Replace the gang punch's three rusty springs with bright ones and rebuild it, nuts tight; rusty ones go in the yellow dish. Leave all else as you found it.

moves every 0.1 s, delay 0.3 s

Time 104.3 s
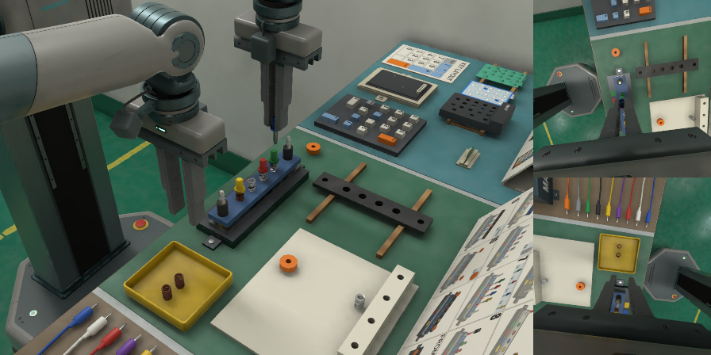C539 R466630382500600501420500560028e399555333 L499621426500600501580501440010e533535504

R478499471 L491520489
R487498483 L496515497
R493498491 L499509500
hold
hold
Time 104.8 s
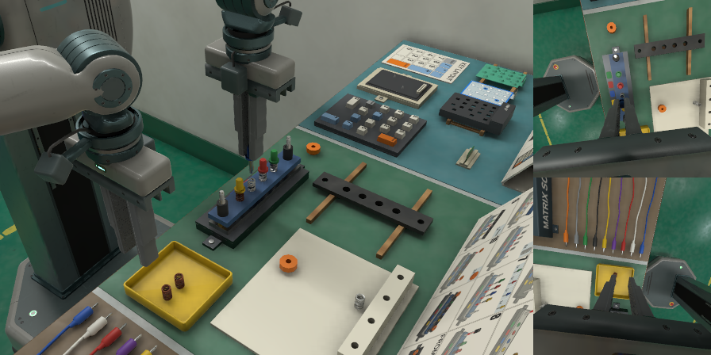C539 R455630368500600501420499560028e380558329 L493627419500600501580501440010e530539492

hold
hold
hold
R500499502
R500499503 L500499502
R501499504 L501499503
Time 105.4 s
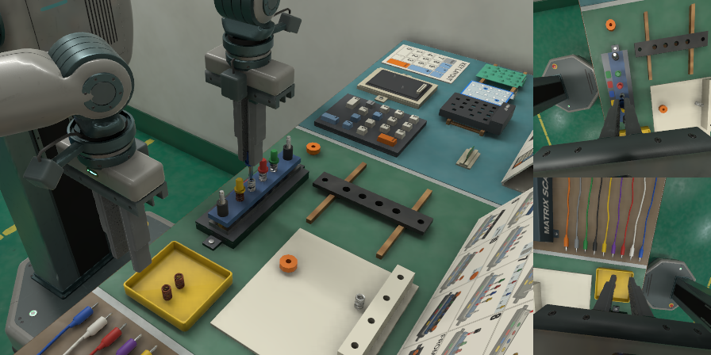C539 R455630367500600501420499560028e379559329 L493628418500600500580500440010e530539492

hold
hold
L500499502
R500499501
hold
hold
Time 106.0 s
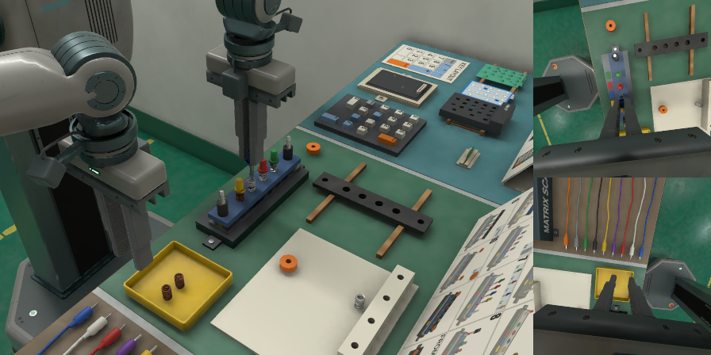C539 R455630368500600501420499560028e380558329 L493628419500600500580500440010e530539492

L500503502
L500509502
L499517502
L499522501e502511494
L499522501
L499517501
L500511501
L500505501
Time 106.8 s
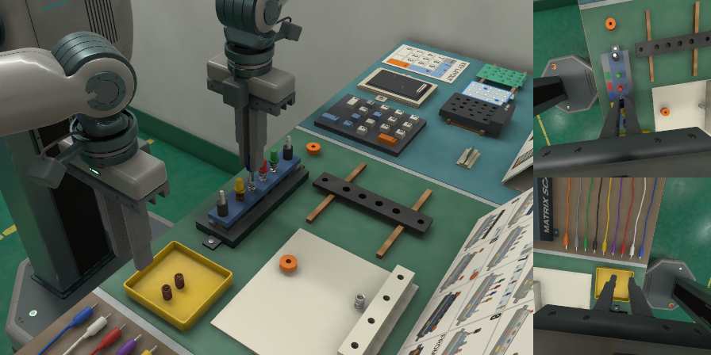C539 R455630368500600501420499560028e380558329 L493634419500600500580500440010e531542491

hold
hold
hold
L499500501500500500518
hold
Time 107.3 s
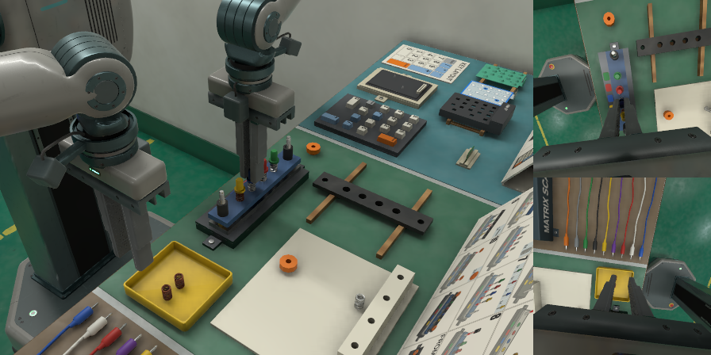C539 R455630368500600501420499560028e380558329 L493638419500600500580500440010e531544490

hold
hold
L499499501
L497499498
L494498494
L490498488
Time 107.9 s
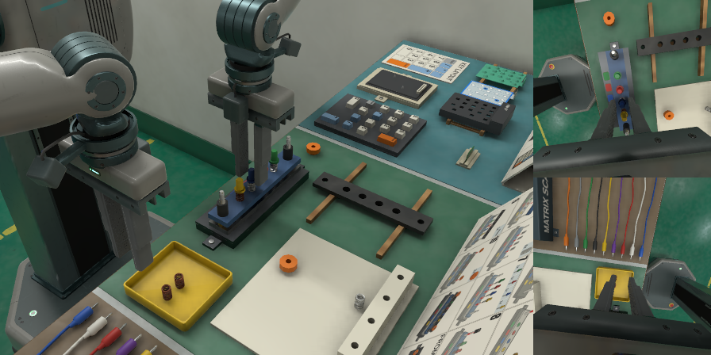C539 R455630368500600501420499560028e380558329 L493638419500600500580500440028e531544490

L488498484
L489499485
L491499489
hold
hold
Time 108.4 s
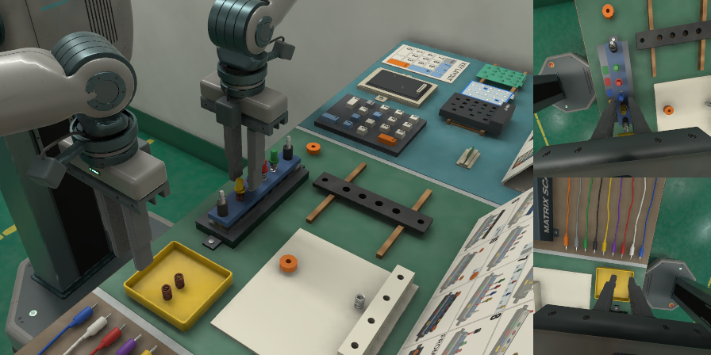C539 R455630368500600501420499560028e380558329 L490637414500600501580501440028e529544485

hold
L500499501499500500472
hold
hold
hold
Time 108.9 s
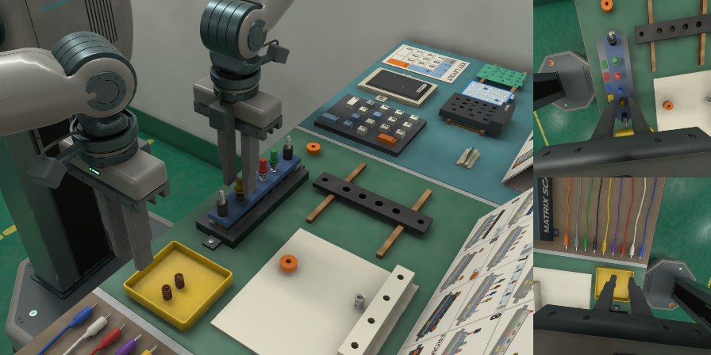C539 R455630368500600501420499560028e380558329 L489637413500600500580500440017e528544484

L499498501
L499493501
L499485501
L500473501
R501499503 L501463503
R504499507 L504459507
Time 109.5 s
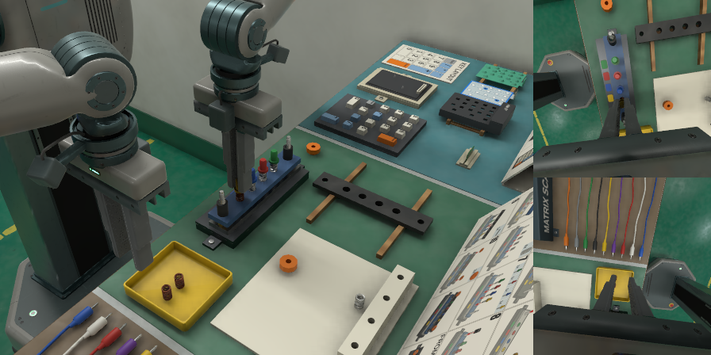C539 R455630368500600501420499560028e380558329 L488636413500600500580500440010e528543484

R509499515 L509463515
R518499527 L518474527e508486530
R526499538 L526485539
R533498548 L534493548
R537499554e563491518 L537497553
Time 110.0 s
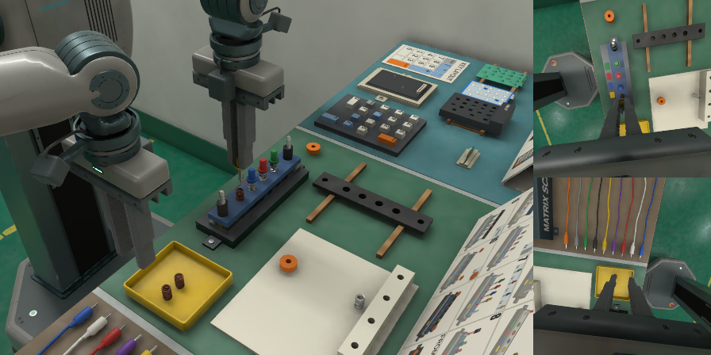C539 R457631371500600501420499560028e384558330 L491622416500600500580500440010e528536491

R539499558e566489523 L538498555
R540499559e567490527 L538499556
R540499558e565492530 L538499556
R539500557 L537499555
R536502553 L535500551e506507556
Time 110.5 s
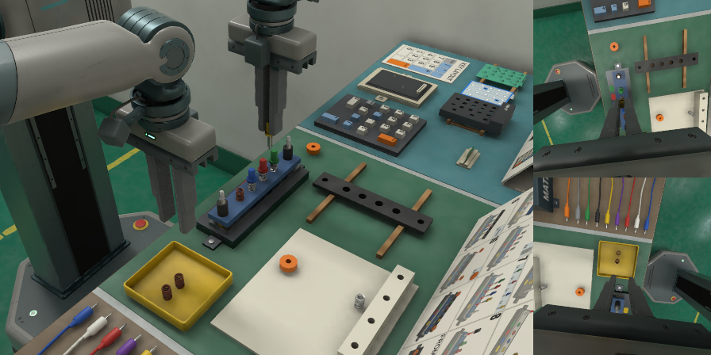C539 R471630389499600500420499560028e408554337 L504621433500600499580500440010e536537514

R531507545 L531499545e503507547
R522514532 L523499534
R513519519 L515499523
R505518509 L507499512
R501513503
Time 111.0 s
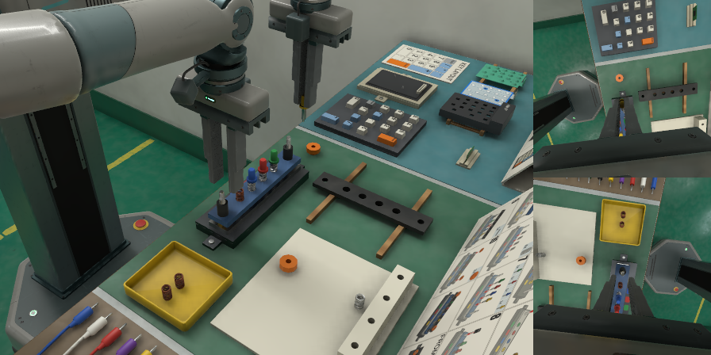C539 R486632409499600500420499560028e431553349 L519621453499600499580500440010e539539536

R499507501
hold
hold
hold
hold
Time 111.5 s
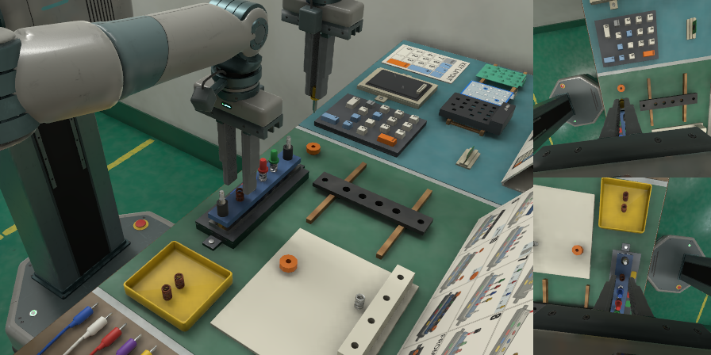C539 R488638413499600500420499560028e434556350 L522621457500600500580500440010e539540540

hold
hold
R499499500
hold
R498499499 L498499499
R498499498
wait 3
L499499500
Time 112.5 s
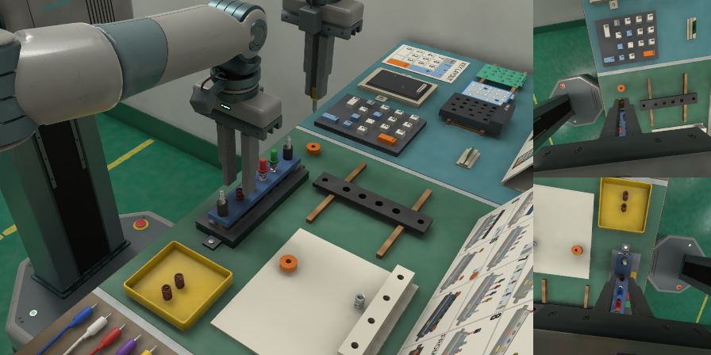C539 R488638412499600500420499560028e433556349 L522621457500600500580500440010e539540540

hold
R499500500
R499504500
R499509500
R499513501
R499513501
R499509500
hold
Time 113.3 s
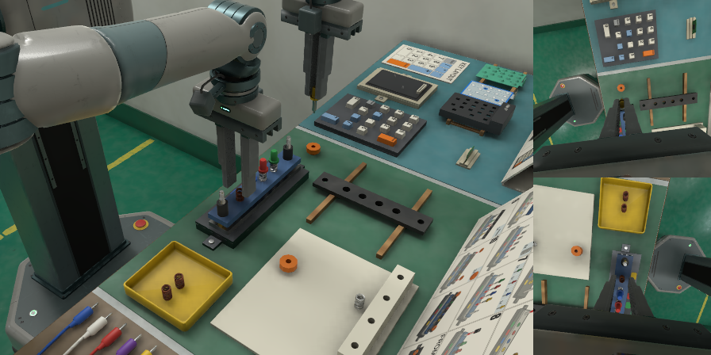C539 R488640412499600500420499560028e433558349 L522621457500600500580500440010e539540539

hold
R499499500500500499471
hold
hold
R499499500500500500500
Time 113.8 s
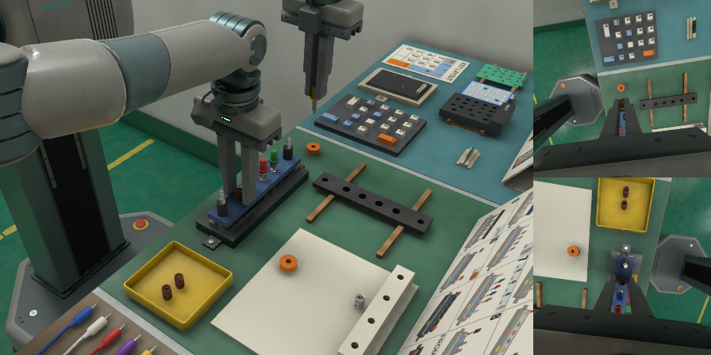C539 R488642412500600500420499560027e434559349 L522621457500600500580500440010e539540539

hold
R499495500
R499488501
R499475501
R498465500
R495463495e490478499
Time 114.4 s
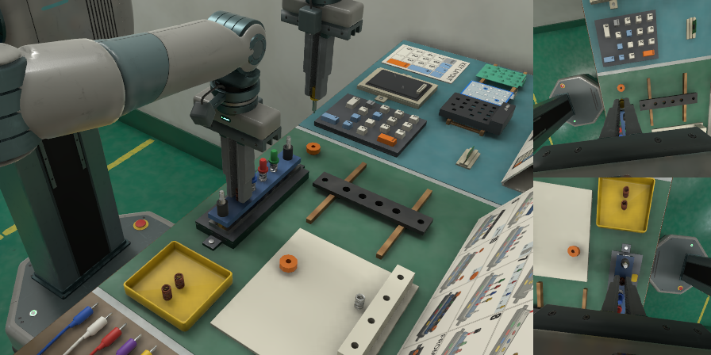C539 R488641412500600500420500560013e433559349 L522621457500600500580500440010e539540539

R490468488
R482479475
R473491463
R469505453
R468518448
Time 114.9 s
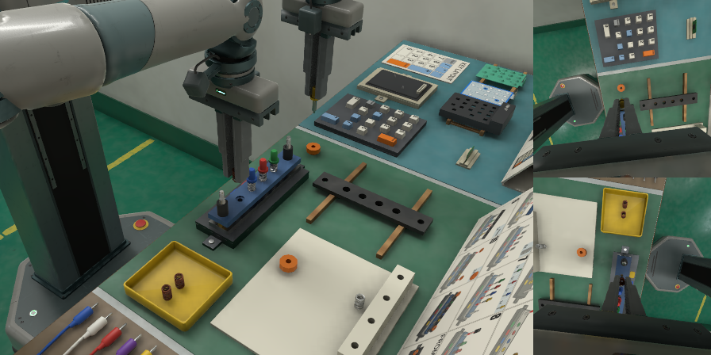C539 R486629409500600500420500560013e428551348 L522621457500600500580500440010e539540539

R471530448e455522473
R476536450
R481535458
R485530467
R490521479
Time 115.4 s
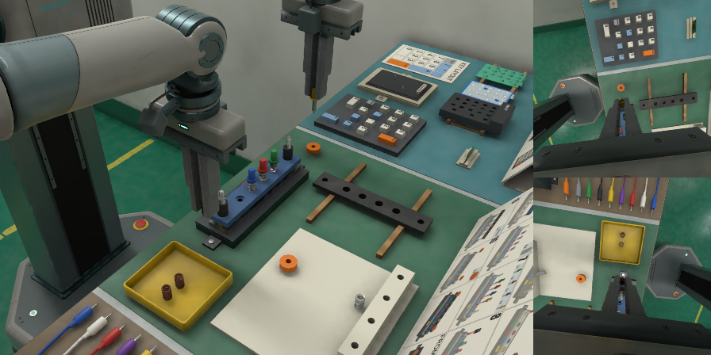C539 R474638388500600501420499560013e409557336 L522621457500600500580500440010e539540539

R494513488
hold
hold
hold
hold
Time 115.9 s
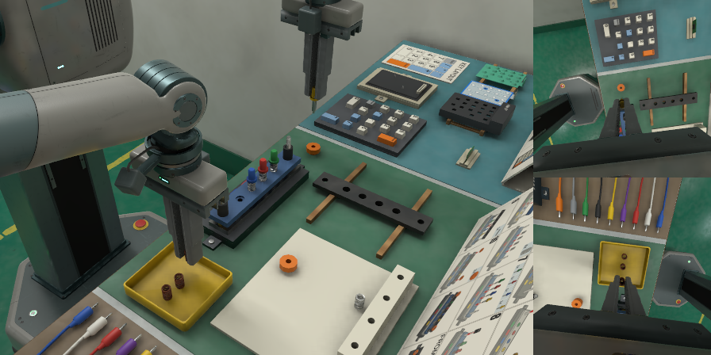C539 R470645381500600501420499560013e402563333 L522621457500600500580500440010e539540539

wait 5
R500499501
hold
hold
R499503501
R499508500
R499514500
R499517500
R500515500
R499511501500500500516
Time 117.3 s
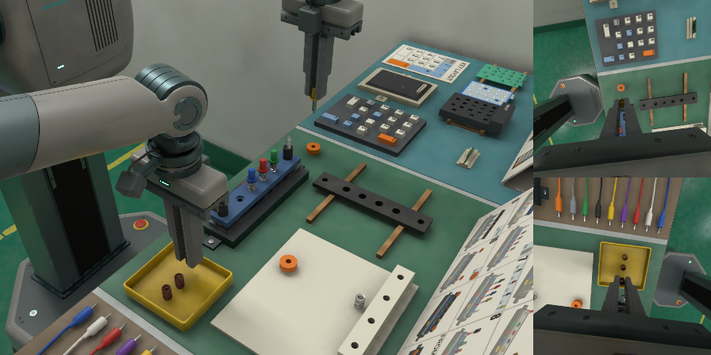C539 R470647381500600501420499560013e402565333 L522621457500600500580500440010e539540539

R499506501
hold
hold
R500498500
R499493500
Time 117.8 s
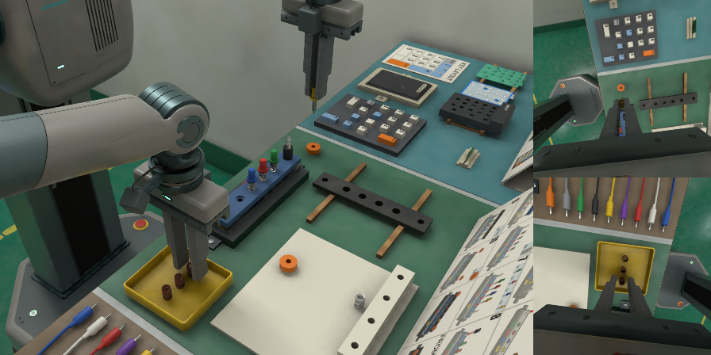C539 R470652381499600501420499560029e403567332 L522621457500600500580500440010e539540539

R500486500
R503477500500498500500
R508473499500495500500e505484504
R517477497500489500500
R526485495500483500500
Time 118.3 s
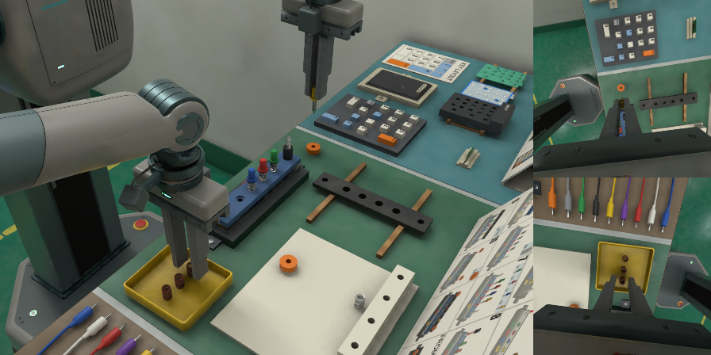C539 R471648380500600501419499559029e402566332 L522621457500600500580500440010e539540539

R532493493500479500500
R534498492500476500500
R534499492499476499500
R534500492499475499500
R535499492499475499500
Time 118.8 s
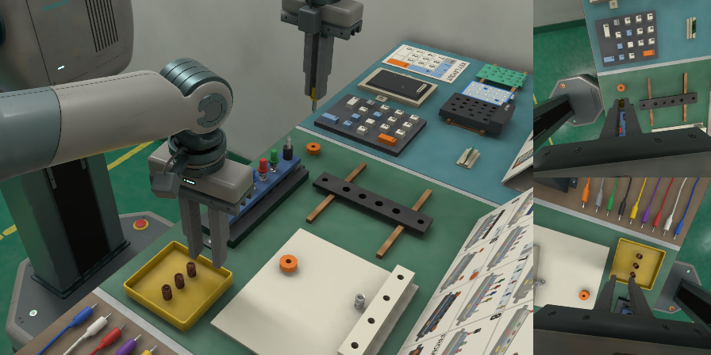C539 R482643378499600501407499537029e409563335 L522621457500600500580500440010e539540539

R535499492500475499500
R535499492500476499500
R534499492500476499500e526503513
R534499492500476500500
R535499492499475500500
